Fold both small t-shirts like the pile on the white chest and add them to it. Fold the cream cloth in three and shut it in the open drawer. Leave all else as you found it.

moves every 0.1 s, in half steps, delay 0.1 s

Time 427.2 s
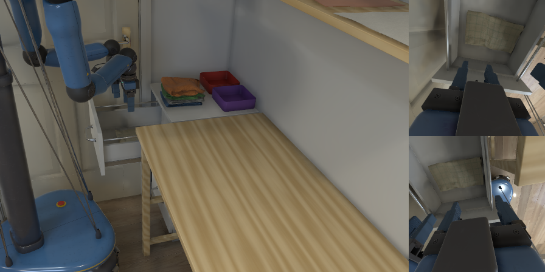C531 R430711643500600500534500406086e400657569 L407715679504600502535500406033e332658645

R488484442 L442498467503500493500
R488484442 L442502467503500493494
R487484444 L442504467501500492500
R487484444 L439504468501500492495
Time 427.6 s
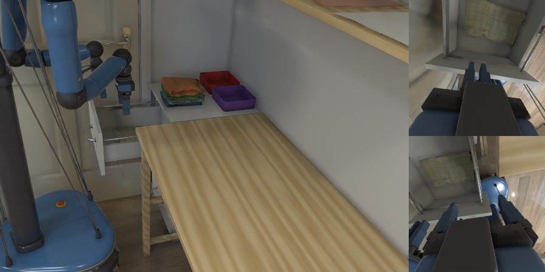C531 R427707630500600501534500406094e395658557 L394715672510599504535500406014e315656638

R487484444 L439506470502500494500
R486484446 L439508470502500494500
R486484446 L440508471503500493500
R488486448 L442508472503500493492
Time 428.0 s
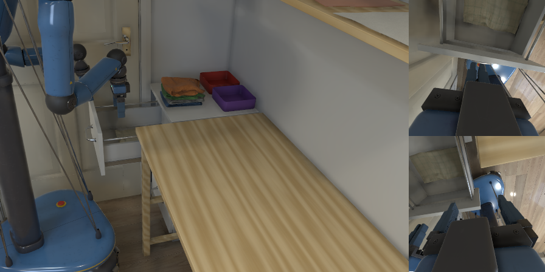C531 R424703617500600501534500406094e390657546 L381716665516599505535499406007e298650631

R491488460 L454506476502500494500
R494492472 L470504484
R497496486 L486502492
hold
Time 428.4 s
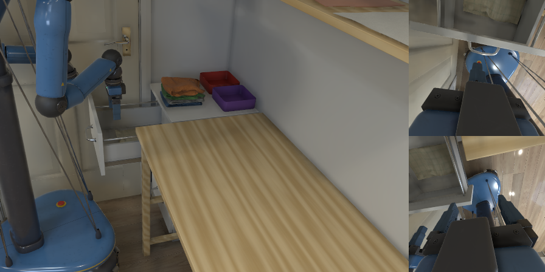C531 R421701608500600500534500406094e385655538 L370718660520598507535500406000e286643627

hold
hold
L503506499501500498500
L503516497501500496500
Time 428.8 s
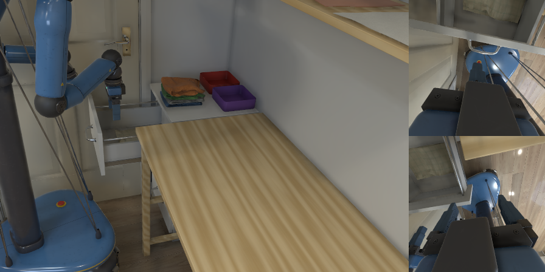C531 R422701608500600500534500406094e385655538 L370718659520598507535499406000e286643627

L507524494502500494500
L511530493502500494500
L511532493502500494500
L511532493502500494500
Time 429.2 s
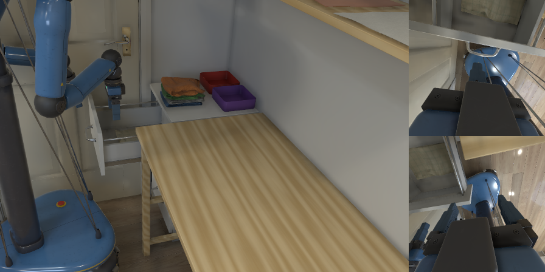C531 R421700608500600500534500406094e385655538 L371723658523597508535500406000e285643630

L511532493502500494500
L510532495502500494500
L512530496502500494500
L513530499502500494500
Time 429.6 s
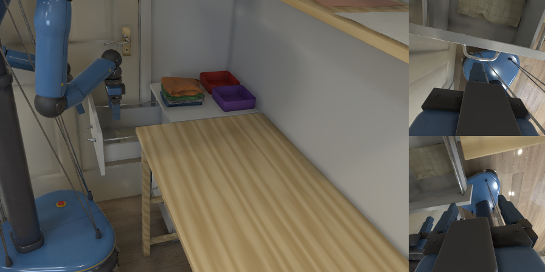C531 R421700608500600500534500406094e385655538 L374731657527596510535500406000e286644635

L517528500502500494500
L520524503501500496500
L518514505501500496500
L514506503501500496500
